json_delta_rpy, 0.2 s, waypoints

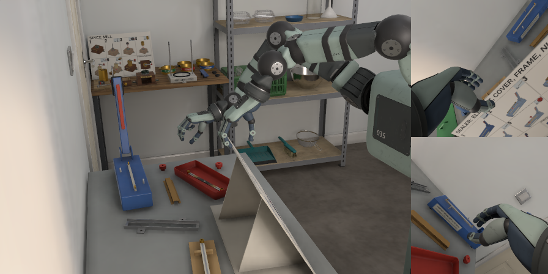R 541 -500 161, 50 -2 -87, 87 -5 50, 23, tips 12 22 105, 20 57 105, 6 57 105, -8 34 55. L 518 -90 309, -10 2 -100, -99 14 10, 46, tips 13 -10 105, 18 -69 106, 3 -69 105, -10 -70 102. Base. Camera 928 917 755, -28 -88 -37, -95 32 -4

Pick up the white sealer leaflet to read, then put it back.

{"right": {"position": {"x": -0.1, "y": -0.3, "z": -0.3}, "rotation": {"roll": 0.2, "pitch": 0.0, "yaw": 0.0}, "grip": 0.29, "thumb": {"thumb_x": 0.0, "thumb_y": 0.1, "thumb_z": 0.0}, "index": {"index_x": 0.0, "index_y": 0.1, "index_z": 0.0}, "middle": {"middle_x": 0.0, "middle_y": 0.1, "middle_z": 0.0}, "ring": {"ring_x": 0.0, "ring_y": 0.0, "ring_z": 0.1}}, "left": {"position": {"x": -0.3, "y": -0.4, "z": -0.6}, "rotation": {"roll": -0.1, "pitch": 0.0, "yaw": -0.1}, "thumb": {"thumb_x": 0.1, "thumb_y": 0.2, "thumb_z": 0.0}, "index": {"index_x": 0.0, "index_y": 0.1, "index_z": 0.0}, "middle": {"middle_x": 0.0, "middle_y": 0.6, "middle_z": 0.0}, "ring": {"ring_x": 0.0, "ring_y": 0.9, "ring_z": 0.0}}, "base": {"forward": 0.1, "left": 0.0, "turn_left": 0.0}}
